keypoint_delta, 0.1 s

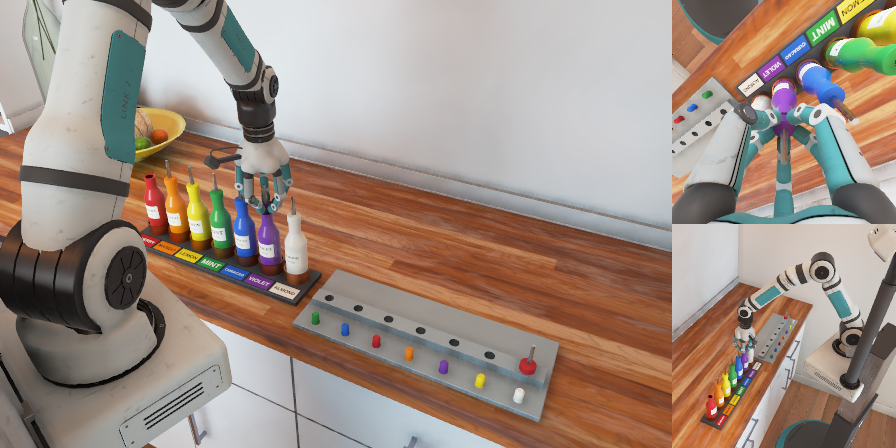R -150 589 937, 0 100 0, 46 0 89, 21, tips 0 -18 146, 18 -6 146, 11 15 145, -11 15 145, -17 -6 146. Base. Camera 774, -1 57 82, 100 1 0

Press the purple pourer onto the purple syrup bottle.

R500516500507500514493500488t500521487i473508481m485477481r517477481l525507484 B500500500
